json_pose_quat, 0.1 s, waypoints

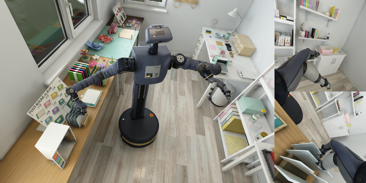R 167 -607 119, 36 -24 -90, 39 92 -9, 10, tips 15 34 124, 24 59 125, 6 59 125, -10 40 66, -21 39 60. L 493 330 551, 78 -23 -58, -41 -89 -20, 96, tips 15 12 123, 21 -106 124, 4 -106 125, -13 -107 122, -28 -104 102. Base. Camera 996 -380 1263, -65 20 -74, 21 97 8
{"right": {"position": [0.167, -0.607, 0.119], "rotation": [0.204, 0.187, 0.957, -0.086], "gripper": 0.010, "thumb": [0.015, 0.034, 0.124], "index": [0.024, 0.059, 0.125], "middle": [0.006, 0.059, 0.125], "ring": [-0.010, 0.040, 0.066], "little": [-0.021, 0.039, 0.060]}, "left": {"position": [0.493, 0.330, 0.551], "rotation": [0.008, 0.857, -0.233, 0.460], "gripper": 0.096, "thumb": [0.015, 0.012, 0.123], "index": [0.021, -0.106, 0.124], "middle": [0.004, -0.106, 0.125], "ring": [-0.013, -0.107, 0.122], "little": [-0.028, -0.104, 0.102]}, "base": [0.000, 0.000, 0.000]}

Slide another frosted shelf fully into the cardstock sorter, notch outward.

{"right": {"position": [0.166, -0.607, 0.113], "ring": [-0.010, 0.041, 0.065], "little": [-0.021, 0.039, 0.059]}, "left": {"position": [0.493, 0.330, 0.550]}}
